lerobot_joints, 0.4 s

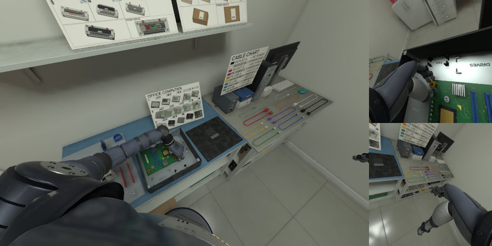R joints 82 102 -73 129 -101 64 -149, 410 -410 434, 0 0 -100, 100 0 0, 96, tips 15 -12 123, 21 106 124, 4 106 125, -13 107 122, -28 104 102. L joints 18 35 -38 83 69 -71 -78, 422 209 43, 1 13 -99, 10 99 13, 21, tips 16 -28 124, 24 -64 125, 6 -65 125, -10 -41 58, -22 -41 52. Torso joints 880. Base. Camera 123 29 787, 60 24 -76, 37 -93 0
{"right_j1.pos": 81.8, "right_j2.pos": 101.5, "right_j3.pos": -72.7, "right_j4.pos": 128.9, "right_j5.pos": -101.2, "right_j6.pos": 63.8, "right_j7.pos": -148.7, "right_grip.pos": 100, "right_thumb_x.pos": 15.0, "right_thumb_y.pos": -12.0, "right_thumb_z.pos": 123.1, "right_index_x.pos": 21.1, "right_index_y.pos": 105.6, "right_index_z.pos": 124.2, "right_middle_x.pos": 4.0, "right_middle_y.pos": 106.3, "right_middle_z.pos": 125.3, "right_ring_x.pos": -12.5, "right_ring_y.pos": 106.7, "right_ring_z.pos": 121.6, "right_little_x.pos": -28.2, "right_little_y.pos": 104.4, "right_little_z.pos": 102.2, "left_j1.pos": 17.8, "left_j2.pos": 35.4, "left_j3.pos": -37.9, "left_j4.pos": 83.5, "left_j5.pos": 68.8, "left_j6.pos": -71.2, "left_j7.pos": -77.6, "left_grip.pos": 22, "left_thumb_x.pos": 15.8, "left_thumb_y.pos": -28.4, "left_thumb_z.pos": 123.7, "left_index_x.pos": 24.1, "left_index_y.pos": -64.4, "left_index_z.pos": 124.7, "left_middle_x.pos": 5.9, "left_middle_y.pos": -64.9, "left_middle_z.pos": 124.7, "left_ring_x.pos": -9.9, "left_ring_y.pos": -40.7, "left_ring_z.pos": 57.9, "left_little_x.pos": -21.8, "left_little_y.pos": -40.5, "left_little_z.pos": 52.1, "t1.pos": 879.9, "forward.pos": 0.0, "left.pos": 0.0, "turn_left.pos": 0.0}

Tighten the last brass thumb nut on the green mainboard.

{"right_j1.pos": 81.8, "right_j2.pos": 101.6, "right_j3.pos": -72.7, "right_j4.pos": 128.8, "right_j5.pos": -101.2, "right_j6.pos": 63.7, "right_j7.pos": -148.8, "right_grip.pos": 100, "right_thumb_x.pos": 14.9, "right_thumb_y.pos": -12.0, "right_thumb_z.pos": 123.1, "right_index_x.pos": 21.1, "right_index_y.pos": 105.6, "right_index_z.pos": 124.3, "right_middle_x.pos": 3.9, "right_middle_y.pos": 106.3, "right_middle_z.pos": 125.3, "right_ring_x.pos": -12.6, "right_ring_y.pos": 106.7, "right_ring_z.pos": 121.6, "right_little_x.pos": -28.2, "right_little_y.pos": 104.3, "right_little_z.pos": 102.2, "left_j1.pos": 0.1, "left_j2.pos": 31.7, "left_j3.pos": -24.2, "left_j4.pos": 98.2, "left_j5.pos": 37.9, "left_j6.pos": -56.2, "left_j7.pos": -18.8, "left_grip.pos": 24, "left_thumb_x.pos": 14.8, "left_thumb_y.pos": -27.4, "left_thumb_z.pos": 124.7, "left_index_x.pos": 24.1, "left_index_y.pos": -65.7, "left_index_z.pos": 125.7, "left_middle_x.pos": 5.9, "left_middle_y.pos": -66.1, "left_middle_z.pos": 124.7, "left_ring_x.pos": -9.9, "left_ring_y.pos": -40.7, "left_ring_z.pos": 62.9, "left_little_x.pos": -21.4, "left_little_y.pos": -38.0, "left_little_z.pos": 57.3, "t1.pos": 879.9, "forward.pos": 0.0, "left.pos": 0.1, "turn_left.pos": 0.0}
